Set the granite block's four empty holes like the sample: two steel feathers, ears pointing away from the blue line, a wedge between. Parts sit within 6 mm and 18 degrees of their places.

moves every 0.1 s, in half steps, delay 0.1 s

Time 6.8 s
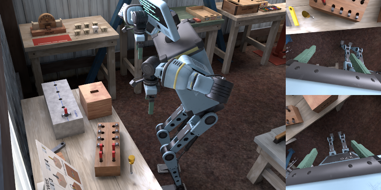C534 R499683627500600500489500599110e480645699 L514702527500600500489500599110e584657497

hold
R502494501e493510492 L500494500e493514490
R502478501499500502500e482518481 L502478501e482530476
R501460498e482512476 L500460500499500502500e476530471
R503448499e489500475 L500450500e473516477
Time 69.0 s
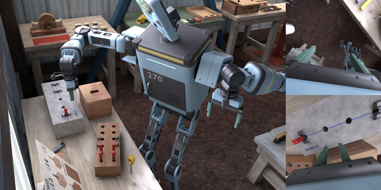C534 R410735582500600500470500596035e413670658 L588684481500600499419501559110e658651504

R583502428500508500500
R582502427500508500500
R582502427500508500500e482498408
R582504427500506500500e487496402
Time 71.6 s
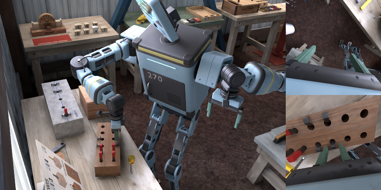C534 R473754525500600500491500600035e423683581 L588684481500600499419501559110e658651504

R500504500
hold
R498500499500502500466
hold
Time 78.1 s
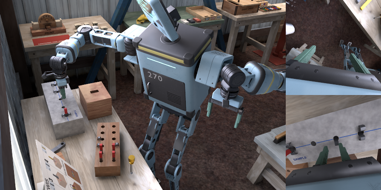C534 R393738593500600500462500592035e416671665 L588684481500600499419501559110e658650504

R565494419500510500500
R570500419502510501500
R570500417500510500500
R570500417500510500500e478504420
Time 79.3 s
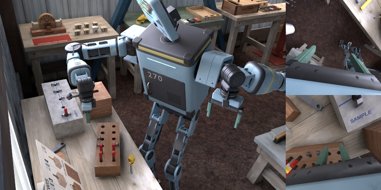C534 R439740538500600501483499599035e411678608 L588684481500600499419501559110e658650504

R566526424498510499500
R550530439500510500500
R533532461500508500500
R515524482498506499500
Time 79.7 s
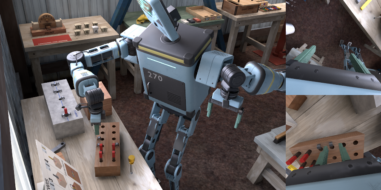C534 R450747524500600501491499600035e417683593 L588685480500600499419501559110e658650504

R504512495498502499500
hold
hold
hold
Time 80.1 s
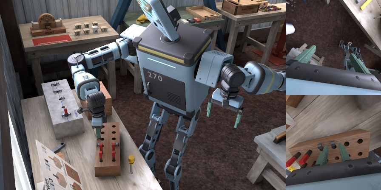C534 R450748524500600500492500600035e417684592 L588684481500600499419501559110e658650504

hold
hold
R498518499
R499536497
R501538498
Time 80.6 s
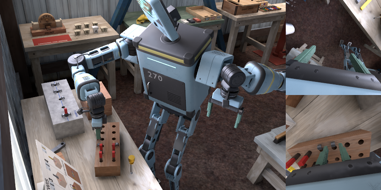C534 R450752524500600501492499600035e418685592 L588684481500600499419501559110e658650504

R501526498
R500516500
hold
hold
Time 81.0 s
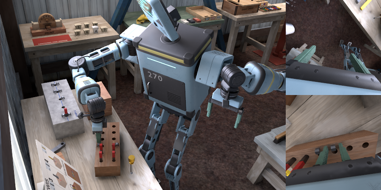C534 R450756524500600500492500600035e418687592 L588684481500600499419501559110e658650504

R500498500500500500466
hold
hold
hold
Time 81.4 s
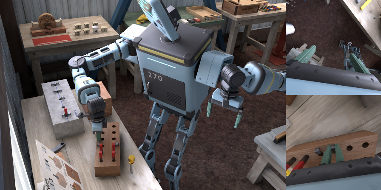C534 R450756524500600500492500600014e418687592 L588684481500600499419501559110e658650504

hold
hold
R500484500
R500468500
R500450500
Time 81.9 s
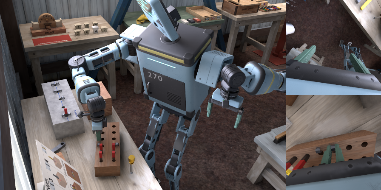C534 R450752523500600500492500600014e418686592 L588684481500600499419501559110e658650504

R502438501
R500428500
R499430504e491460501
R486432516500496500500
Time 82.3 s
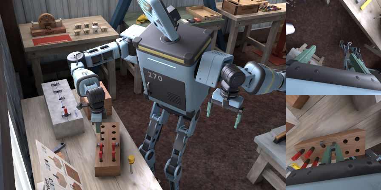C534 R450737524500600500492500600014e416678592 L588684481500600499419501559110e658650504

R471436534502492501500
R452448551500492500500
R439464563500492500500
R432476569500490500500
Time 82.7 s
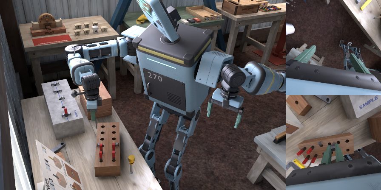C534 R441726534500600500486500599014e411673605 L588684481500600499419500559110e658651504

R432482571500490500500
R432486571502492501500
R432490571502492501500
R431494573500492500500e498490587
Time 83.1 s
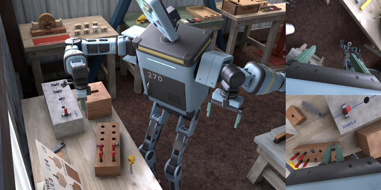C534 R425723550500600500479500598014e408671624 L588684481500600499419500559110e658651504

R431496573500492500500e502490588
R430496570500490500500
R431500573503490499500
R431498573500492500500
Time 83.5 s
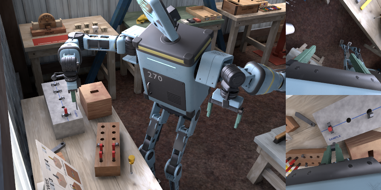C534 R410722566500600500472500596014e409670642 L588684481500600499419500559110e658650504

R432500571500492500500
R430500570500492500500
R429500572500492500500
R431502573501492503500
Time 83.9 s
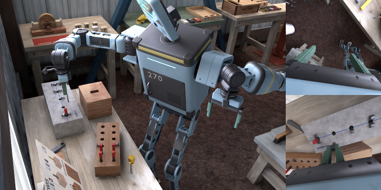C534 R395722582501600500466500594014e413670657 L588684481500600499419500559110e658650504

R434502570501492503500
R445502557500490500500
R459504543500492500500
R477504523500496500500
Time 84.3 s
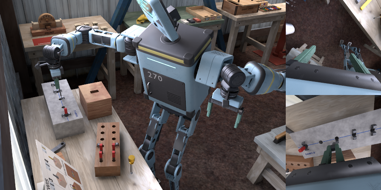C534 R383723595500600500460500592014e416669664 L588684481500600499419501559110e658650504

R490502509500498500500
hold
hold
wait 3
R499516497
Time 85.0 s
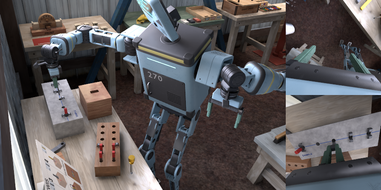C534 R381723596500600500459500591014e416669664 L588684481500600499419501559110e658650504

R499532496
R499534496
R499530497
R500530500
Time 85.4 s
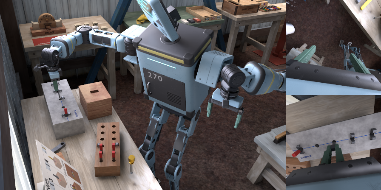C534 R381729596500600500459500591014e416670664 L588684481500600499419501559110e658650504

R500536500
R498546499
R499554497
R499550497
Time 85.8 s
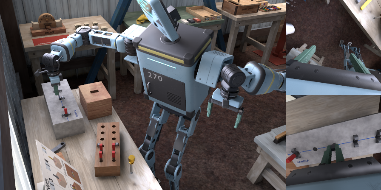C534 R381738596500600500459500591014e416672663 L588684481500600499419501559110e658650504

R498538499
R498522499
R499510497500500500521
hold
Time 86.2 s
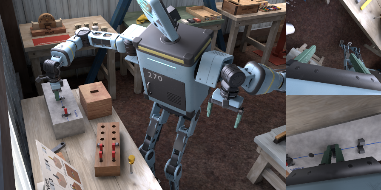C534 R381745596500600501459500591014e415673662 L588684481500600499419501559110e658650504

hold
hold
hold
hold
R501478503
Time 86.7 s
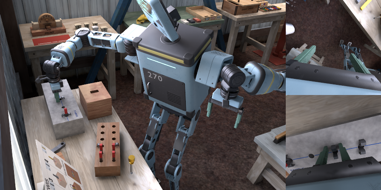C534 R381746595500600500459500591035e415673661 L588684481500600499419501559110e658650504

R504456499
R518444485500504500500
R537444469500506500500
R556454450500506500500e490490480
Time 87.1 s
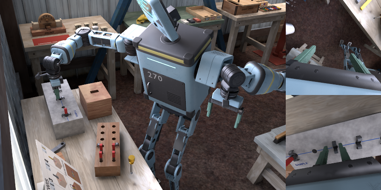C534 R384736593500600500461500592035e415672662 L588684481500600499419501559110e658650504

R572468437502508501500e486492467
R578480430502508501500e483498458
R580490431501506498500e483502453
R580496431501506498500
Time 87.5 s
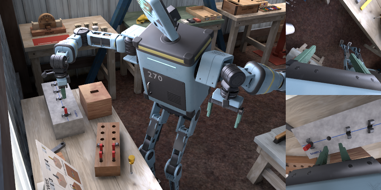C534 R399730579499600501466499594035e412671653 L588684481500600499419501559110e658650504

R580496431500508500500
R581498429500508500500
R580502431500508500500
R578502430498508499500e492502423
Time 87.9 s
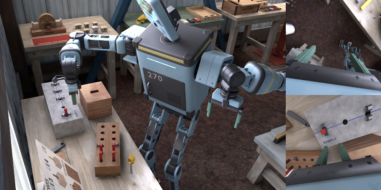C534 R417729564500600501471499596035e408673637 L588684481500600499419501559110e658650504

R578502430498506499500e496500416
R578504430500506500500e501504409
R581508429501508498500e507508405
R581508429501508498500
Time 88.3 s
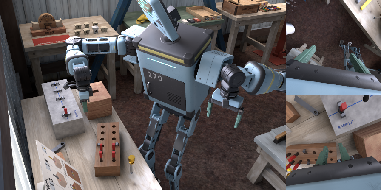C534 R434730548500600501477499597035e409673617 L588684481500600499419501559110e658650504

R578508430500506500500
R578512432498506499500
R578516430498508499500
R578520430500508500500
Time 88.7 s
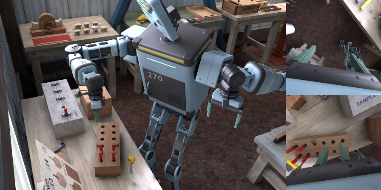C534 R452732533500600501482499598035e414676596 L588684481500600499419501559110e658650504

R578526432500506500500
R574538437498506499500
R565548443498508499500
R547552459500508500500
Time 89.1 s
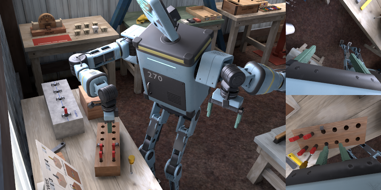C534 R469740518500600501487499599035e425682578 L588684481500600499419501559110e658650504

R526546475498506499500
R510532491498504499500
R503514497
hold
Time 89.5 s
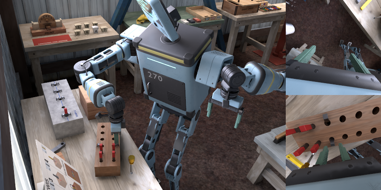C534 R474748513500600501492499600035e429686575 L588684481500600499419501559110e658650504

hold
hold
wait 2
R498518499
R499536497
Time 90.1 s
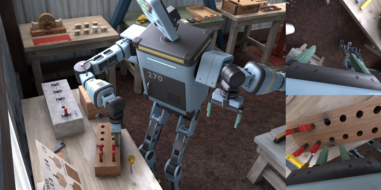C534 R474748513500600500492500600035e429686575 L588684481500600499419501559110e658650504

R499538497
R499526497
R500514500
hold
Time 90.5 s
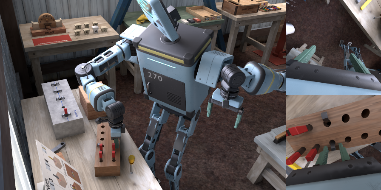C534 R474756513500600501492500600035e430689575 L588684481500600499419501559110e658650504

R500500500
R500500500500500500466
hold
hold
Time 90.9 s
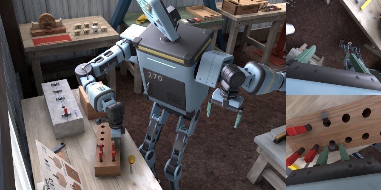C534 R474756513500600500492500600019e430689575 L588684481500600499419501559110e658650504

hold
hold
hold
R500484500
R500466500
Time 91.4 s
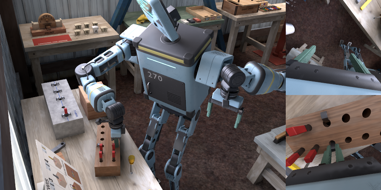C534 R474756513500600500491500600014e430689575 L588684481500600499419501559110e658650504

R500450500e492466497
R501438503
R500430500
R499428502
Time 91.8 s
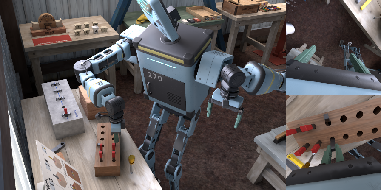C534 R474743513500600500492500600014e428681574 L588684481500600499419501559110e658650504

R490426509500496500500
R478424520500494500500
R459430536502492501500
R442440549502492501500
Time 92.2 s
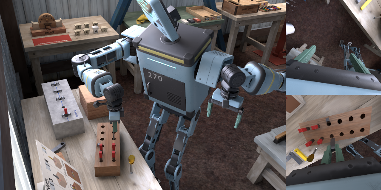C534 R470727516500600500488500599014e423673579 L588684481500600499419501559110e658650504

R433454557500492500500
R429466561500492500500
R426474563500492500500
R424478564500492500500
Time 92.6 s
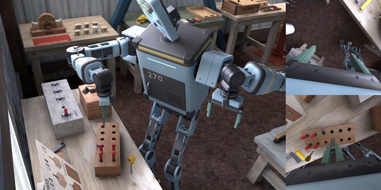C534 R455718529500600500482500598014e414669596 L588684481500600499419500559110e658650504

R424482564502492501500
R424486564502492501500
R424490564500492500500e483492589
R423492566500492500500e488492587
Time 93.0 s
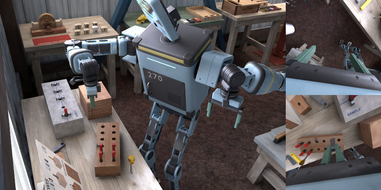C534 R438714543500600500476500597014e409668616 L588684481500600499419500559110e658650504

R423492566502492501500e492496586
R423494566502492501500e498500582
R422494563500492500500e503498580
R423500566500492500500
